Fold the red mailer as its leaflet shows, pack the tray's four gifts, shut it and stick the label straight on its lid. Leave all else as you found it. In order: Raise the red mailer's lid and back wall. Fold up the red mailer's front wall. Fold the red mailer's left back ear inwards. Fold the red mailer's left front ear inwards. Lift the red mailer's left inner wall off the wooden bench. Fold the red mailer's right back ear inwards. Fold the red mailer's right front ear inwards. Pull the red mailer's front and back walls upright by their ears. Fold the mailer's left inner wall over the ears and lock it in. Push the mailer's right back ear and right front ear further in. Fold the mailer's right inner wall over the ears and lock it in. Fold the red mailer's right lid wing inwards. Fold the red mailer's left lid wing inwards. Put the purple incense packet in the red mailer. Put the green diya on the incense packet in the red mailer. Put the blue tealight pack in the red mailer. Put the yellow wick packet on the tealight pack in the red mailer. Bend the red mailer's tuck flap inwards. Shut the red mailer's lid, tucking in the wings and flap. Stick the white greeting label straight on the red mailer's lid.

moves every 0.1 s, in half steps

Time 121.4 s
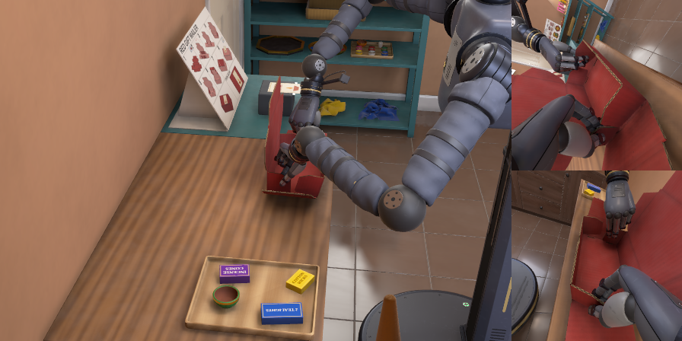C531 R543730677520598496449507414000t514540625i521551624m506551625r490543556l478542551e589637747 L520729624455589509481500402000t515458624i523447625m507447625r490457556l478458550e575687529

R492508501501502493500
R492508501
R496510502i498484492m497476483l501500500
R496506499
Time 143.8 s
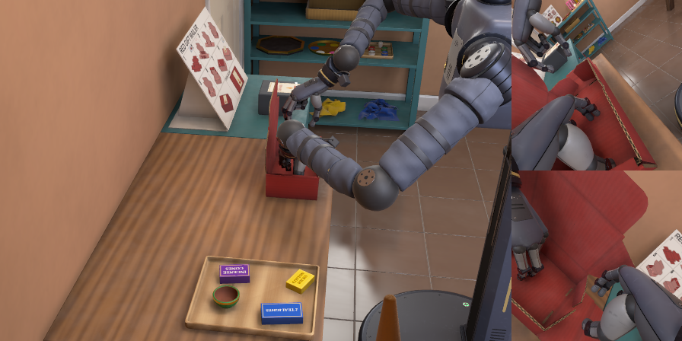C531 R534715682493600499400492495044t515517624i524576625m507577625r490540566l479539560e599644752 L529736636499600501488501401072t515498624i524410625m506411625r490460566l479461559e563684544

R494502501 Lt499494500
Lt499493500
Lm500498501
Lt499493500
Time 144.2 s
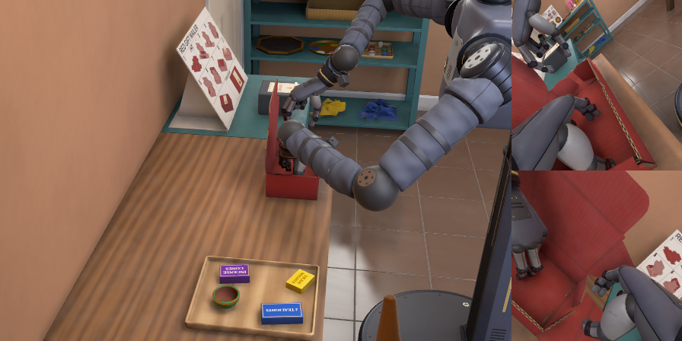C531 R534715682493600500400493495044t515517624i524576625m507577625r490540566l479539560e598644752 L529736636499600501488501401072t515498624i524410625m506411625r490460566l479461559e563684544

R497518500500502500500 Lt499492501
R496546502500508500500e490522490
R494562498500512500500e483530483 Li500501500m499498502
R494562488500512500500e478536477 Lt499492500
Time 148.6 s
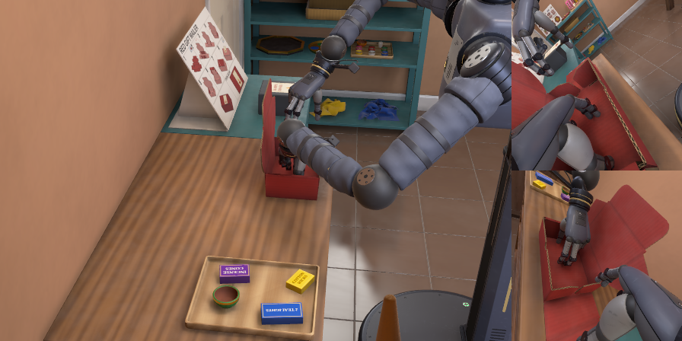C531 R537715684494600493426491433092t515493624i524600625m507600625r490540566l479539559e603630755 L529736636499600500488500401068t515493625i524413626m506409625r490460564l479461558e563684545

R504508514500476500500e492470494 Lt501480498i499509500m500512499r500500497l501500497
R503508515500476500500 Lt501487500i499506500m500506500r500500497l501499498e507506498
R505508517499474502500 Lt500496500i500501500m500500501r500500497l501500498
R506508521499470502500 Lt500502501i500499500m500497501r500500497l500500498
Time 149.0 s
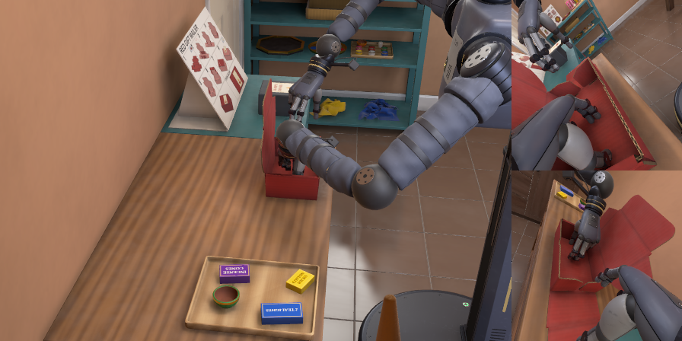C531 R538716688494599491440490420092t515493624i524600625m507600625r490540566l479539560e603627755 L529736636500600500488500401054t515485624i523417626m506417625r491460561l479460555e563683544

R512510523498466499500 Lt500504500i500497500m500497500r500500497l500500498
R510510526497462500500 Lt500505500i500496500m500496500r499499498
R510512529496456502500 Lt500505500i500496500l500499499
R513512531496450502500 Lt500506500i501495500r500499501l500500501
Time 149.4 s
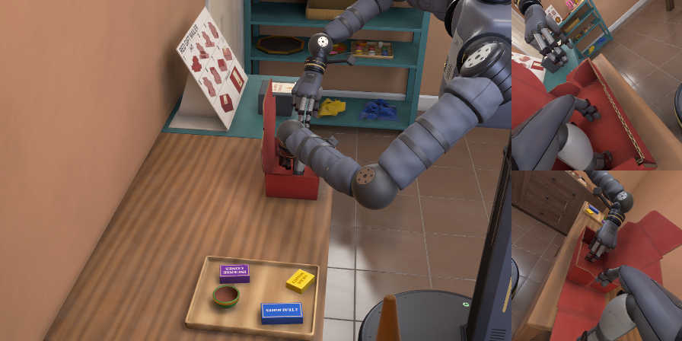C531 R541718694497599488467487406092t515493624i524600625m507600625r490540566l479539560e609638757 L529736636500600501488501401058t515487624i523416625m506413625r490459559l479460553e563683544

R513512531497450503500 Lm500498500r500500502l500500502
R508508519499468502500 Lt500506501r500500503l500501503
R501502506500488500500 Lt500506501i500496500r500500503
R498502499
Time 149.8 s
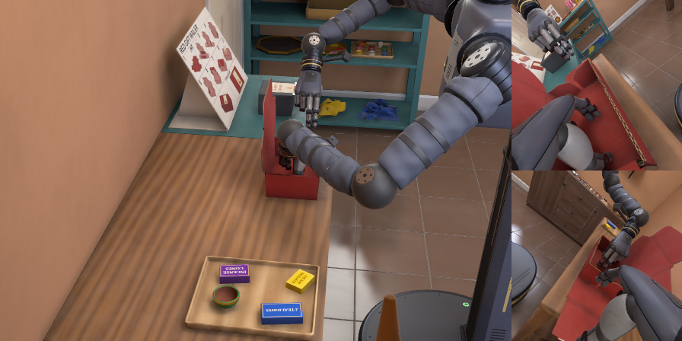C531 R543719697498599486487486402092t515493624i524600625m507600625r490540566l479539560e608641757 L529736636499600500488500401062t515489624i524412625m506412625r490459562l478461556e562683544

Lr500500502l501500501
Ll501500501
Lt500506500
Ll500500501
R497502497 Lr500500501
hold
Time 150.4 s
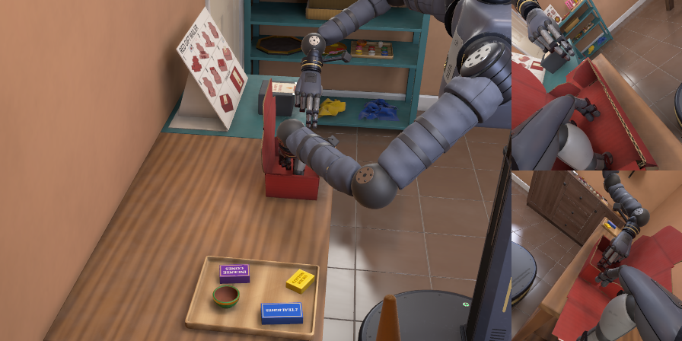C531 R543719697498599486486486402092t515493624i524600625m507600625r490540566l479539560e608641757 L529736637499600500488500401062t515489624i523412625m506412625r490459564l479461558e562683544

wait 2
Ri499501500m499496500
Rt500498500i497502500m498480495
Rt500496499i494504499m498455479
Rt500495499i493504499m500451457
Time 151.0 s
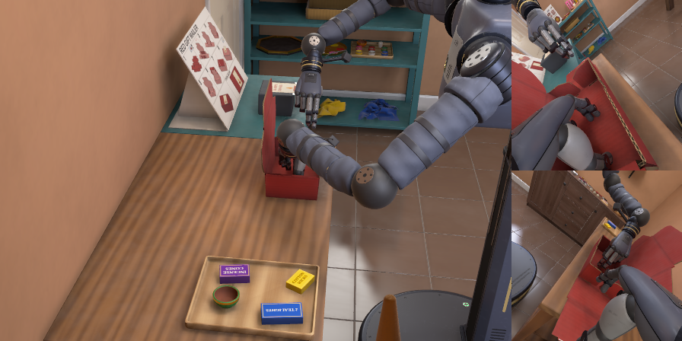C531 R543719697498599486486486402083t515491624i520603625m504576619r490540566l479539560e608641757 L529736637499600500488500401062t515489624i523412625m506412625r490459565l479461558e562683544

Rm502469459
Rm501489475
hold
Rm500499495
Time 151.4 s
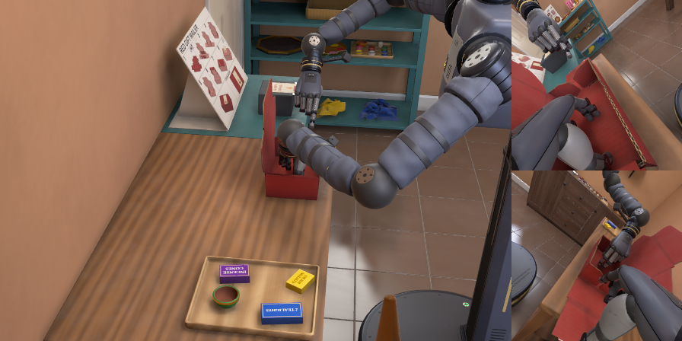C531 R543719697498599486486486402071t515488623i516604624m506544578r490540566l479539560e608641757 L529736637499600500488500401062t515489624i523412625m506412625r490459565l479461558e562683544

hold
R497504500t500511501i499493501
R497510503t500516501i499488501
R498516506498500499500t500514498i500488500
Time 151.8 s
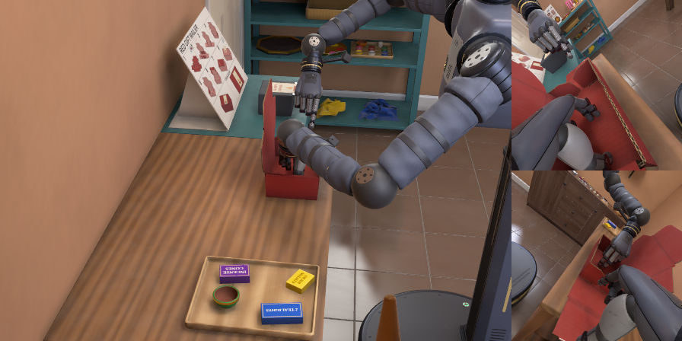C531 R543720697498599486486486402057t515498624i515596626m506544575r490540566l479539560e608641757 L529736637499600500488500401062t515489624i523412625m506412625r490459565l479461558e562683544

R498516506t500511493
R498516506t501512486i500492489
R498516506t501510485i501488482
R498518506499500502500t500504491i501490484
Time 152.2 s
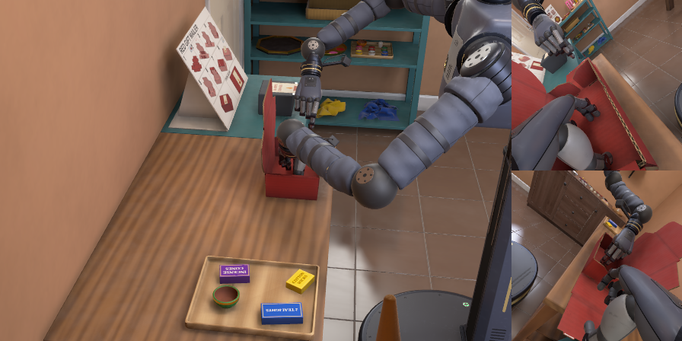C531 R543724699498599486486485402033t516514612i515581616m506544575r490540566l479539560e608643756 L529736637499600500488500401062t515489624i523412625m506412625r490459565l479461558e562683544

R498518506t500503495i500498493
R499516507t500501500i500501501
R497516507498500499500t501507498i501494498m500500498r500500498l500501498
R497518507t500500501i500499499m500499500r500499500l500501500
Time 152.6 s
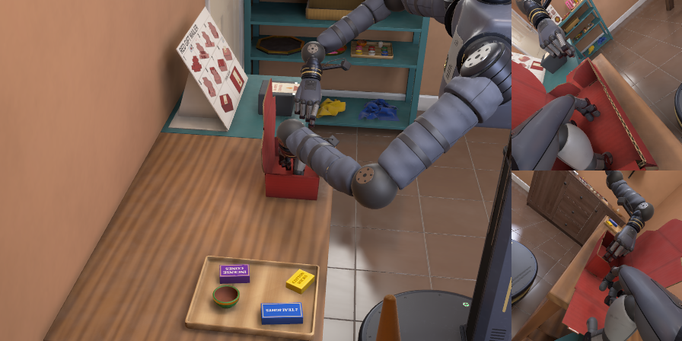C531 R543727700498599484486484402028t516517608i516577609m506544574r490540565l479539559e608645756 L529736636499600500488500401062t515489624i523412625m506412625r490459565l479461558e562683544

R498518506t500505499i501495498m500499498r500500499l500500499
R498516506t500498499i500502500m500500501r500500501l500500501
R498516506e498502499
R498516506499500502500e494502498
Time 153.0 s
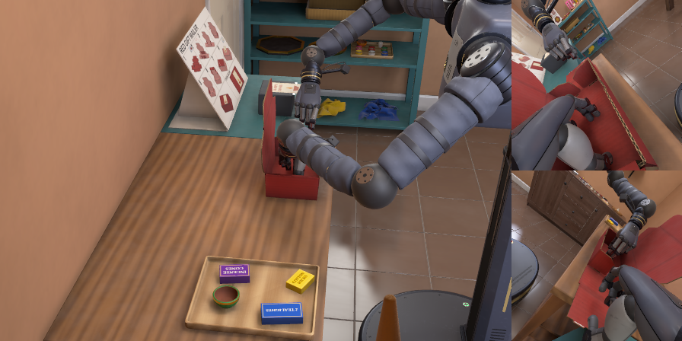C531 R544731702498599484486484402026t516518606i516576607m506544574r490540566l478539560e607647756 L529736637499600500488500401062t515489624i523412625m506412625r490459565l479461558e562683544

R498516506
R498516506
R499518507498498499500
R498514506
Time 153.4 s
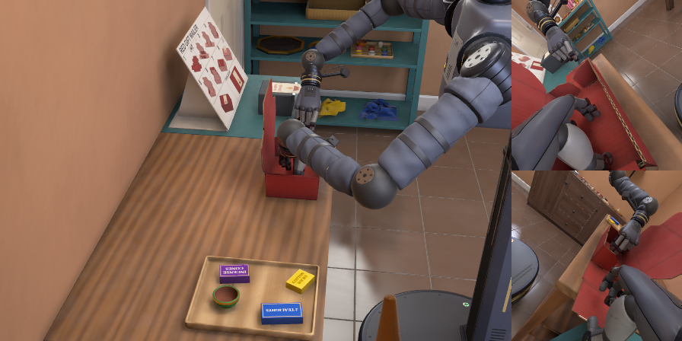C531 R544734703498598483487483402027t516517606i516576607m506544574r490540566l478539560e607648755 L529736637499600500488500401062t515489624i523412625m506412625r490459565l479461558e562684544

R499508502
hold
hold
hold
hold
